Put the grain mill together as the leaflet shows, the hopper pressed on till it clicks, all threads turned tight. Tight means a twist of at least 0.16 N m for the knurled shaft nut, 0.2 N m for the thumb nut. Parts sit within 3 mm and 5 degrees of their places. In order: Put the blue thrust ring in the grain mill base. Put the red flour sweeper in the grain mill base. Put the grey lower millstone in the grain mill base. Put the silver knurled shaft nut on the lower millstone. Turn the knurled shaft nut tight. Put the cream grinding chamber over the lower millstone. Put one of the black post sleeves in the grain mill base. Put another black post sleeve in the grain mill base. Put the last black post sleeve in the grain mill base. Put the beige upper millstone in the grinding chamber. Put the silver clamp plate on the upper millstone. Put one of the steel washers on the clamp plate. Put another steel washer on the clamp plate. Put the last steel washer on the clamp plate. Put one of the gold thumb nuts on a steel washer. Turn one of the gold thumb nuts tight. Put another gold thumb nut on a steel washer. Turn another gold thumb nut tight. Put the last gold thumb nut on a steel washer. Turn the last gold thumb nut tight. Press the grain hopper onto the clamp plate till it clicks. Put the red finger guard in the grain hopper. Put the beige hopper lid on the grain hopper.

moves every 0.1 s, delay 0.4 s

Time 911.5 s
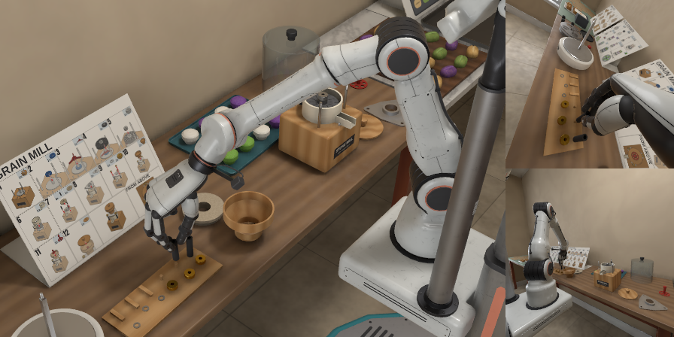C539 R458793545500600500408500460005t521554676i534580678m509579677r486558582l470558574e575676558

R501484501
R502469501
R505456504t502509497i499495498m500496498
R508452508
R513454514
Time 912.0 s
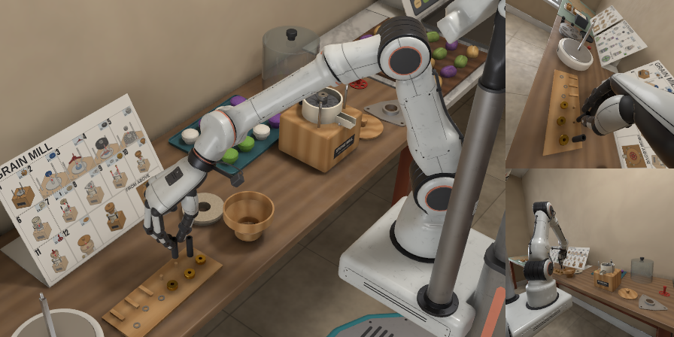C539 R458792545500600500408500460005t521554676i534580678m509579677r486561580l469559572e576675558

R518462520
R524469527500501499500
R529476532500502499500
R534481537500502499500
R537486540500502499500
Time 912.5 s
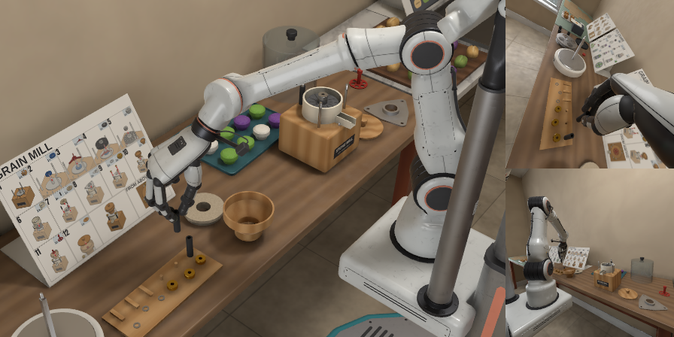C539 R461772548499600500408499460004t521554676i534581678m509579677r485561580l469559572e587672558

R537489541500502498500
R538489542500502498500
R538489542500502498500
R538489541
R537489541500501498500
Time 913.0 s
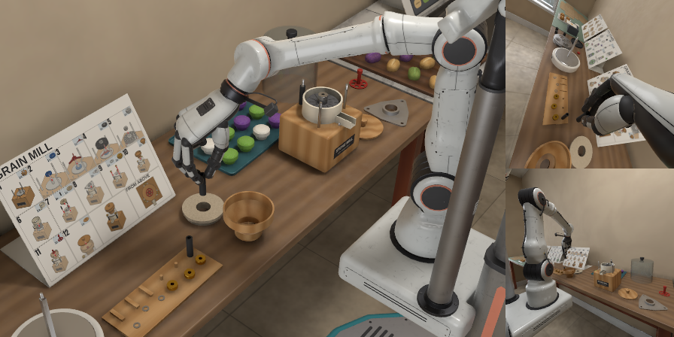C539 R478759567499600499407498463004t521554676i534581678m509579677r485561580l469559572e606670556

R538489542500502498500
R538489542
R537490542501502498500
R537489543500502498500
R538489542
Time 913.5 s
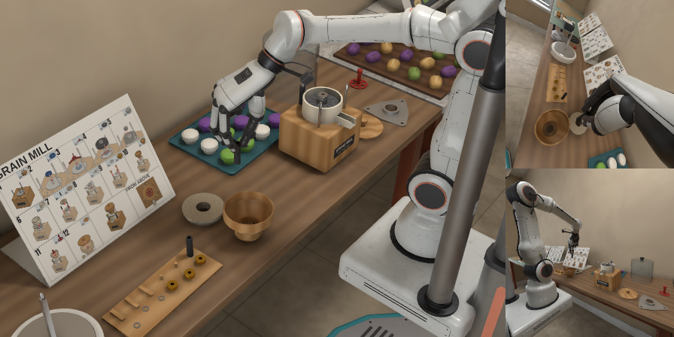C539 R498753589498600498406498466004t521554676i534581678m509579677r485561580l469559572e614670551

R538490542500501498500
R537490542500502499500
R537490541500502499500
R538489542500502498500
R537490541
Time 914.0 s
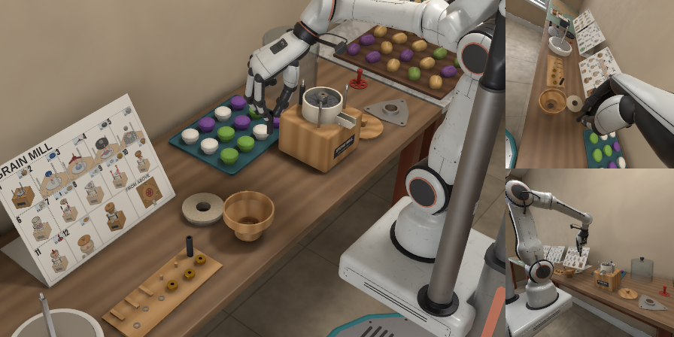C539 R518747611498600497405497469004t521554676i534581678m509579677r485561580l469559572e613670548

R535491540500501498500
R531493535499502499500
R526496529
R519503520
R513510514
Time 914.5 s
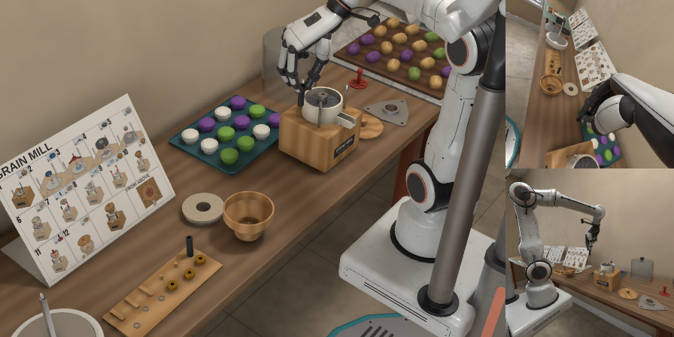C539 R538741632497600497404496473004t521554676i534581678m509579677r485561580l469559572e607670554

R508516509
R504519505
R502512501
R501504500
hold
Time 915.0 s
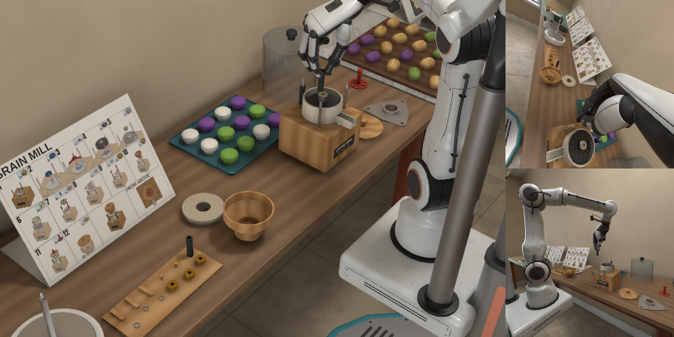C539 R548741644497600496403496474004t521554676i534581678m509579677r485561580l469559572e605670560

hold
hold
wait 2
R499500499
hold
hold
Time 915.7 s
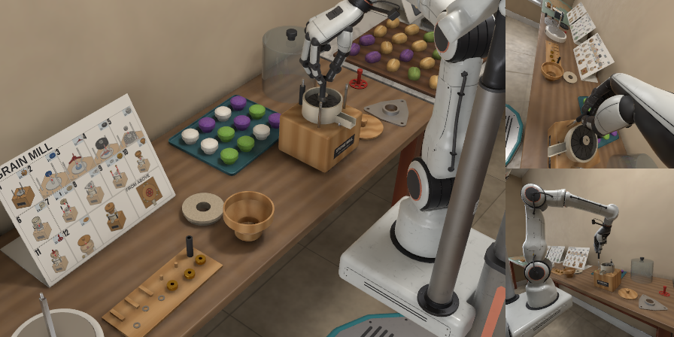C539 R549746645498600496403497474004t521554676i534581678m509579677r485561580l469559572e605670562

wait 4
R500507500501501500500
R500514500
R501515500501500500500
R501513500
R500512499
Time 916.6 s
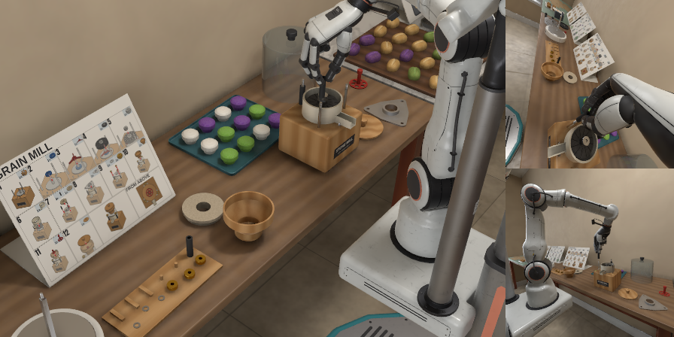C539 R549748645498600497403497475004t521554676i534581678m509579677r485561580l469559572e605670562

R500513499
R501512499
R501512500
R501512500
R500512500t501508498i499494498
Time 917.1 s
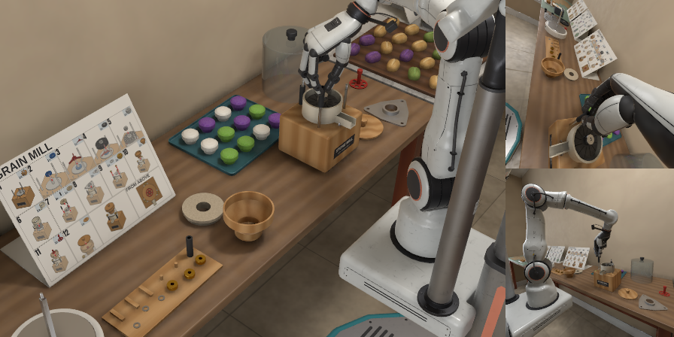C539 R549755645498600497403497475004t521554676i534581678m509579677r485561580l469559572e605670563

R500512499
R501512499
R501512500
R500512500
R500512499
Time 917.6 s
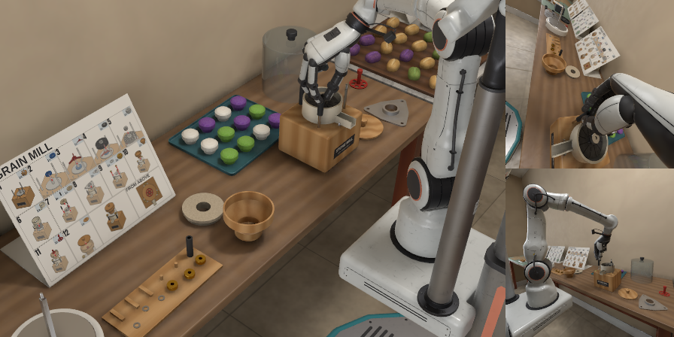C539 R549762645498600497403497475004t521554676i534580678m509579677r485561580l469559572e604670564

R501511499
R501508500
R501505500
hold
hold
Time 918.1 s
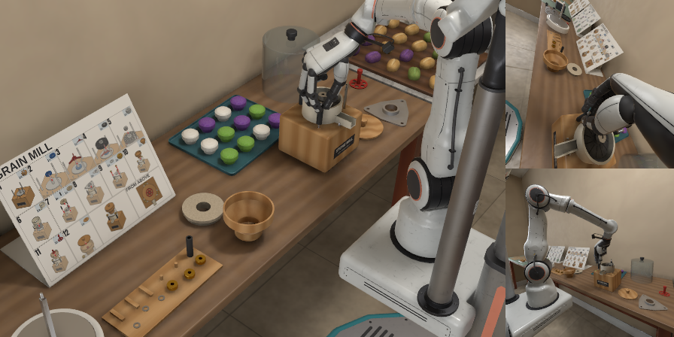C539 R549769645498600497403497475004t521554676i534580678m509579677r485561580l469559572e604670566

R501500500
hold
Rt501506498i499495499m500497499
Rt500502500i499498500m500499500
Rt500499500i500501500m500501500
Rt500499500
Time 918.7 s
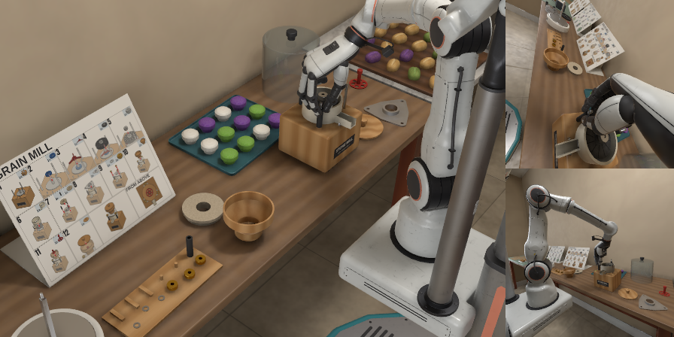C539 R549771645498600497403497475004t521554676i534580678m509579677r485561580l469559572e604671567

Rt500498499i500502499m500502499
Rt500497500i500502500m500502500
Rt500495500i500504500m500504500
Ri500503500
Ri500501500
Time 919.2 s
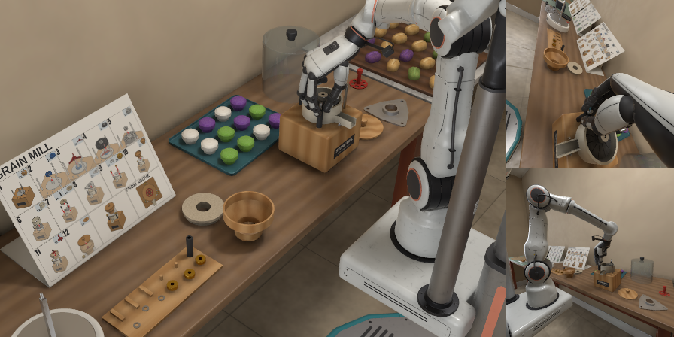C539 R549771645498600497403497475008t521553676i534583678m509581677r485561580l469559572e604671567

Ri500499500r501500500l499500500
R500499499
R500494499m500499500
R500487500r500499502l501500502
R500480500m500501500r499498506l502498505
R500477500r499498505l502497508
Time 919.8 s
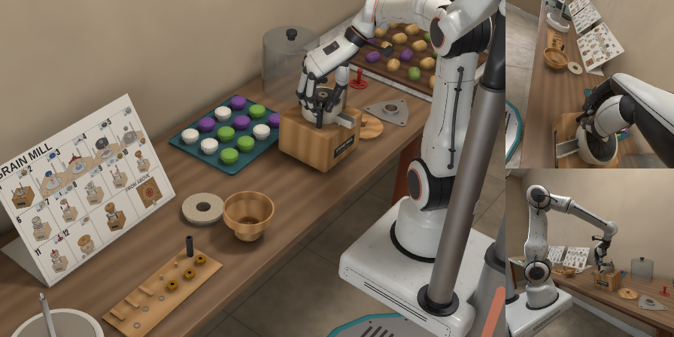C539 R549771645498600497403497475015t522548676i534585678m509585677r486561580l468559572e604671567

R500478500i499500500r500498509l501499504
R500483500l501497504
R500490500r500499506l501498504
hold
Rr500500502l500500502
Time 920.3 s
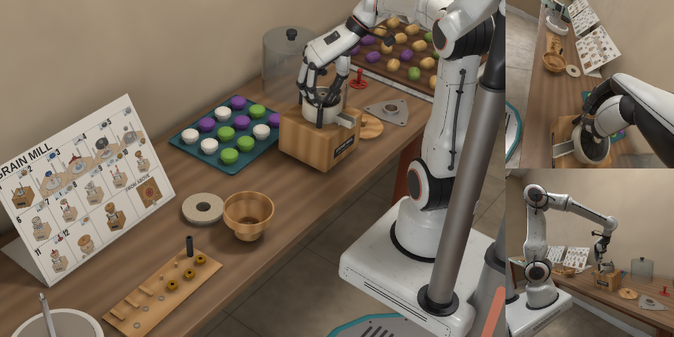C539 R549762645498600498403497475016t522548676i534585678m509586677r486559586l469557578e604670564

Rr500500501l500501502
R500498499t500496500i500504500m500503500
R499492497
R496486495
R491488490
R486494484500499500500
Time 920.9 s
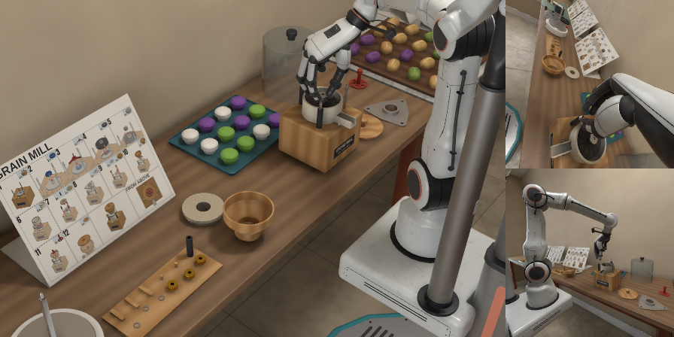C539 R549758645498600497403497475018t522547676i533586678m509586677r486557594l470555584e605670563

R477500474500498500500
R470502466500498500500
R466504461500498500500
R464504459501498500500
R463504459
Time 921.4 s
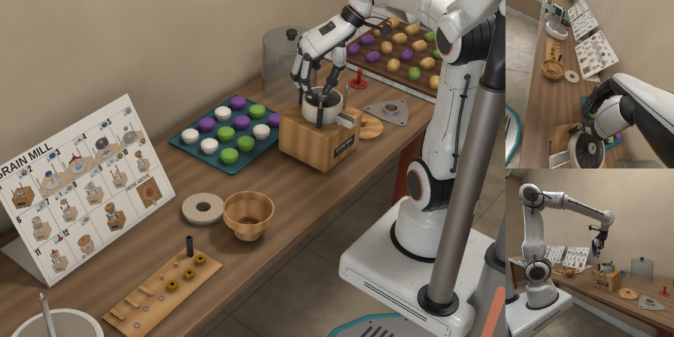C539 R542754638498600498404498473023t521544676i533589678m509589677r486557594l470556584e606670558

R464504459500498501500
R464506460
R463507459500498502500
R464508460500498502500
R465510460500498501500
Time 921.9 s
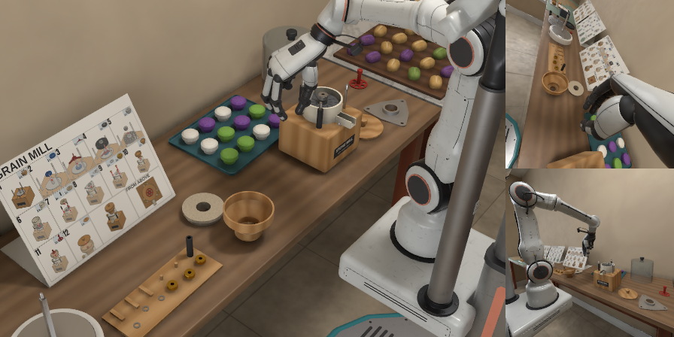C539 R523757617501600499405501470023t521544676i533589678m509589677r486557594l470556584e610670550

R465513460500498502500
R464514460499498502500
R465515461499498502500
R465516461500498502500
R466517461500498503500
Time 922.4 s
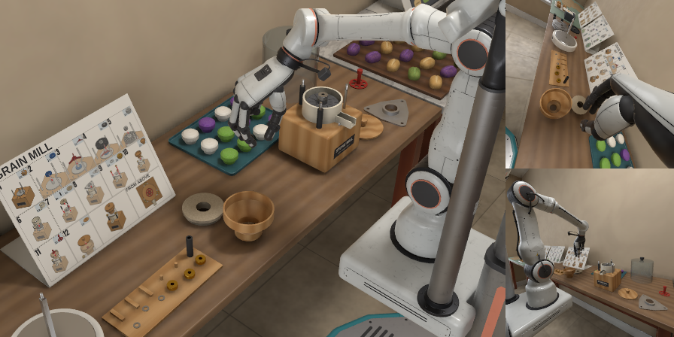C539 R503763595502600500406502466024t521544676i533589678m509589677r486557594l470556584e611670553

R466518462499498503500
R467518463
R467519463500498502500
R469518465500498502500
R472517469
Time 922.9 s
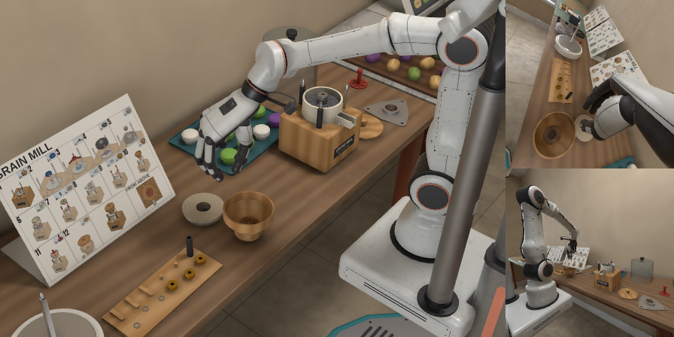C539 R484772574502600500407502463024t521544676i533589678m509589677r486557594l470556584e602670558

R480518477499499502500
R486521484
R492523492
R497521497
R500514500
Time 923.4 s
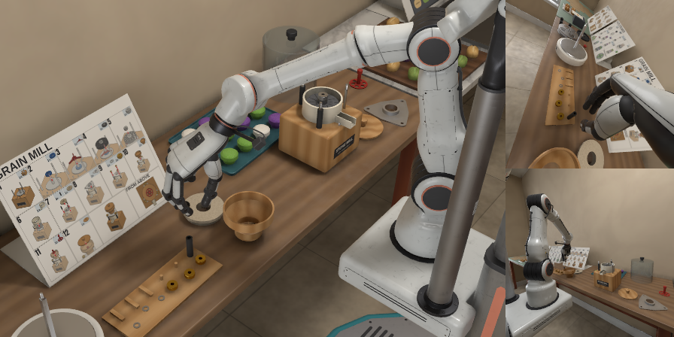C539 R469781558502600501408502460024t521544676i533589678m509589677r486557594l470556584e590671559

hold
hold
hold
R501499500
hold
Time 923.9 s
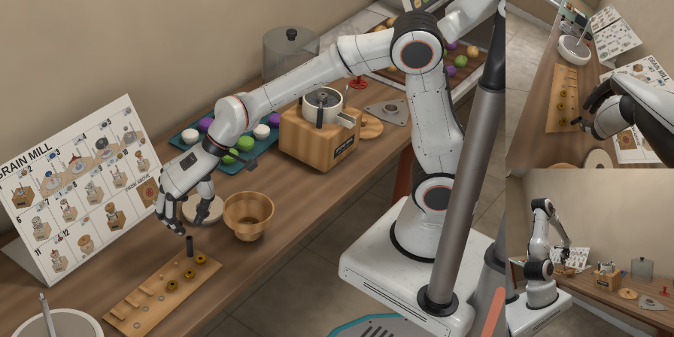C539 R465791554501600500408501460024t521544676i533589678m509589677r486557594l470556584e582673560

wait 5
R502499500
hold
hold
R501499501
hold
R501500501
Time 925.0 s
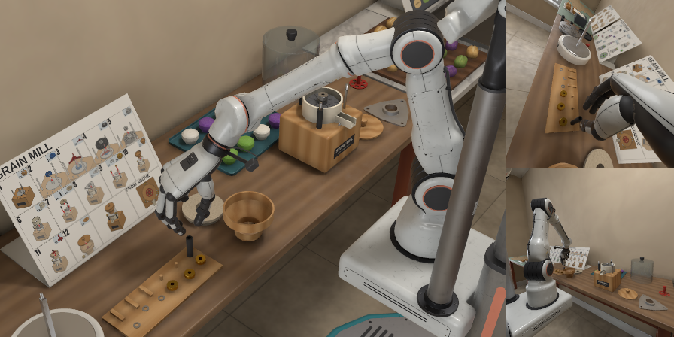C539 R466791555500600500408500460024t521544676i533589678m509589677r486557594l470556584e582673560

R501508500
R501516500
R501519500
R501516501
R502515501
R502512501
R501507500
R501502500
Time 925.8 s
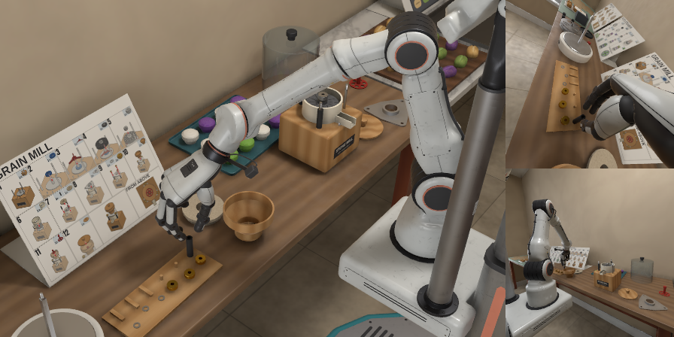C539 R465796554500600500408500460024t521544676i533589678m509589677r486557594l470556584e579674560

hold
Rt500503500i500498500m500498500
Rt500505500i500495500m500496500
Rm500496500
Rt500504500i500495500m500496500
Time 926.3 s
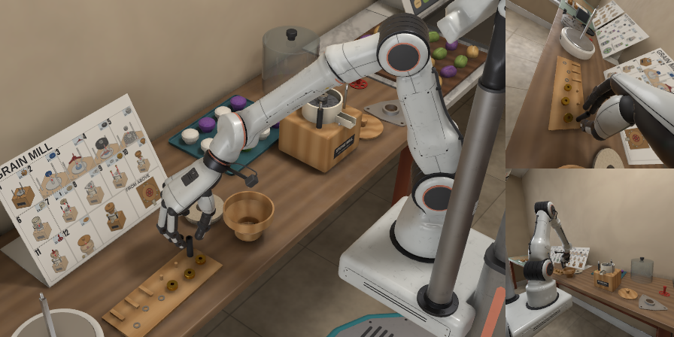C539 R466802555500600500408500460024t521544676i533589678m509589677r486557594l470556584e576675561

Rt500503500i500495500m500496500
Rt500503500i500495500m500496500
Rt500503500i500495500m500496500
Rt500504500i500497500m500496500
Rt500499500i500500499m500495500
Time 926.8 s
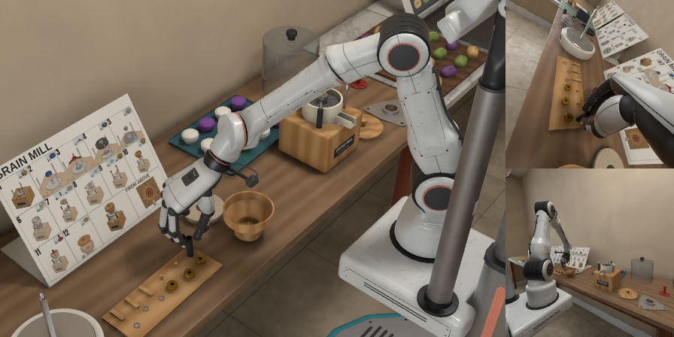C539 R466802555500600500408500460012t522550676i534583678m509584678r486557594l470556584e576675561

Rt500502499i500497499m500500499
Rt500506498i499496499m500499499r500500498l501500498
Rt500509498i499496499r500500496l501501496
Rm499498499r500500496
R501495500t501507498m499497498r500500496l501501496
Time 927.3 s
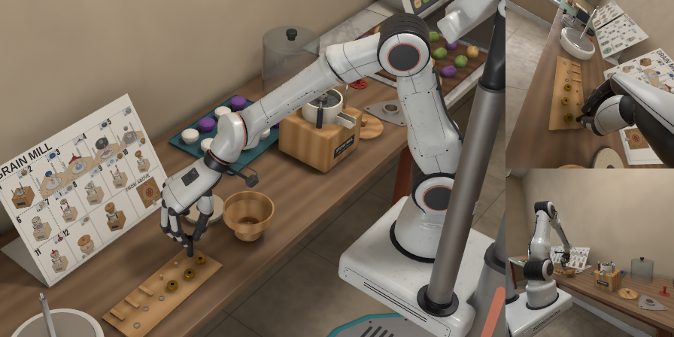C539 R466802555500600500408500460007t522550677i534579678m509578678r486557594l470556584e576675561

R501491500i499495499r500500496l501501497
R501488501m500497499r500500496l500501497
R501486501r500501496l500501497
R501483500t502507498r500501496l500501497
R501483500r500501496l500501497
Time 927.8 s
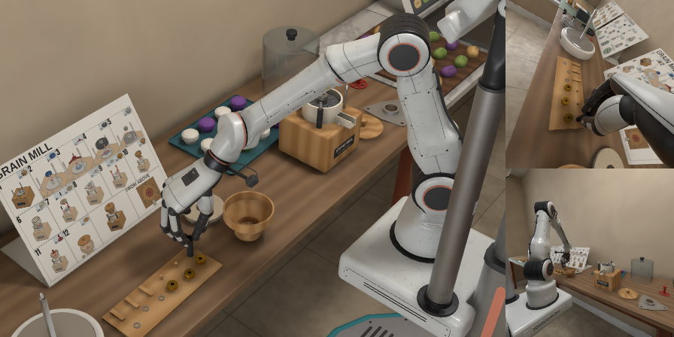C539 R466801554500600500408500460005t521553676i534579678m508579677r486557588l470557579e577675560

R501489500i499495498r499501496l500501497
Rr499501497
hold
Rr500502499
R501497500t502508498m500497499
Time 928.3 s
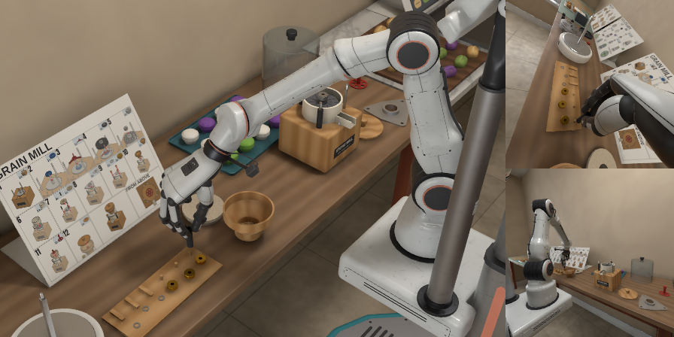C539 R466794555500600500408500460005t521553676i534578679m509579677r486558583l470558575e580674560

R501484501r500502499
R502469501
R505457504t502509497i498494498
R508453508
R513457514m500496498
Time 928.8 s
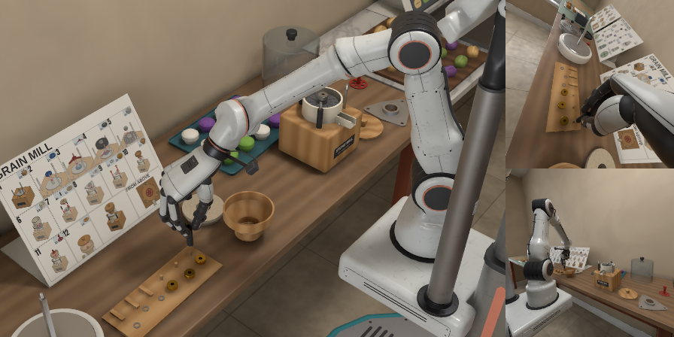C539 R466793555500600500408500460005t521553676i534578678m509579677r486560580l469559573e581674560

R516463518500501500500
R517474518500507499500
R517482518500514499500
R520487520500518499500
R523488524500518499500
